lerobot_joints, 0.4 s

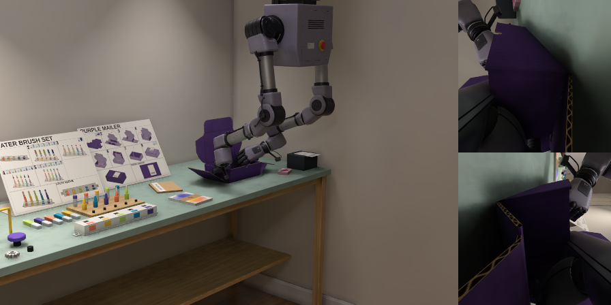R joints -15 -6 83 64 -42 -154, 377 -84 30, 78 5 -62, -4 100 3, 0, tips 16 50 118, 22 62 125, 5 60 125, -12 57 122, -30 58 110. L joints -17 1 83 80 -39 -162, 368 135 27, 82 -2 -58, -1 100 -5, 0, tips 14 -36 110, 21 -48 110, 5 -45 63, -12 -43 55, -28 -40 51. Torso joints 751. Base. Camera -1495 2268 693, 63 -76 -19, -77 -64 0
{"right_j1.pos": -14.7, "right_j2.pos": -6.3, "right_j3.pos": 83.4, "right_j4.pos": 63.9, "right_j5.pos": -42.2, "right_j6.pos": -153.6, "right_grip.pos": 0, "right_thumb_x.pos": 15.5, "right_thumb_y.pos": 50.2, "right_thumb_z.pos": 117.6, "right_index_x.pos": 21.8, "right_index_y.pos": 62.0, "right_index_z.pos": 125.0, "right_middle_x.pos": 5.0, "right_middle_y.pos": 59.7, "right_middle_z.pos": 124.6, "right_ring_x.pos": -11.7, "right_ring_y.pos": 57.3, "right_ring_z.pos": 121.8, "right_little_x.pos": -30.4, "right_little_y.pos": 58.1, "right_little_z.pos": 109.6, "left_j1.pos": -16.6, "left_j2.pos": 1.1, "left_j3.pos": 82.7, "left_j4.pos": 79.6, "left_j5.pos": -39.1, "left_j6.pos": -161.9, "left_grip.pos": 0, "left_thumb_x.pos": 13.7, "left_thumb_y.pos": -36.2, "left_thumb_z.pos": 109.9, "left_index_x.pos": 20.9, "left_index_y.pos": -48.1, "left_index_z.pos": 110.2, "left_middle_x.pos": 5.0, "left_middle_y.pos": -45.1, "left_middle_z.pos": 62.7, "left_ring_x.pos": -11.8, "left_ring_y.pos": -42.6, "left_ring_z.pos": 55.4, "left_little_x.pos": -27.7, "left_little_y.pos": -39.8, "left_little_z.pos": 51.0, "t1.pos": 751.1, "forward.pos": 0.0, "left.pos": 0.0, "turn_left.pos": 0.0}

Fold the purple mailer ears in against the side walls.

{"right_j1.pos": -14.2, "right_j2.pos": -5.3, "right_j3.pos": 78.8, "right_j4.pos": 72.0, "right_j5.pos": -39.0, "right_j6.pos": -162.5, "right_grip.pos": 0, "right_thumb_x.pos": 16.7, "right_thumb_y.pos": 51.7, "right_thumb_z.pos": 117.6, "right_index_x.pos": 20.6, "right_index_y.pos": 52.2, "right_index_z.pos": 122.2, "right_middle_x.pos": 5.0, "right_middle_y.pos": 56.2, "right_middle_z.pos": 123.3, "right_ring_x.pos": -11.7, "right_ring_y.pos": 53.8, "right_ring_z.pos": 120.7, "right_little_x.pos": -30.3, "right_little_y.pos": 57.7, "right_little_z.pos": 109.1, "left_j1.pos": -16.9, "left_j2.pos": 1.4, "left_j3.pos": 82.6, "left_j4.pos": 81.4, "left_j5.pos": -39.2, "left_j6.pos": -164.4, "left_grip.pos": 0, "left_thumb_x.pos": 20.9, "left_thumb_y.pos": -65.4, "left_thumb_z.pos": 88.4, "left_index_x.pos": 18.9, "left_index_y.pos": -25.1, "left_index_z.pos": 87.8, "left_middle_x.pos": 5.0, "left_middle_y.pos": -45.3, "left_middle_z.pos": 62.9, "left_ring_x.pos": -11.7, "left_ring_y.pos": -42.6, "left_ring_z.pos": 55.3, "left_little_x.pos": -27.5, "left_little_y.pos": -39.9, "left_little_z.pos": 50.9, "t1.pos": 750.3, "forward.pos": 0.0, "left.pos": 0.0, "turn_left.pos": 0.0}
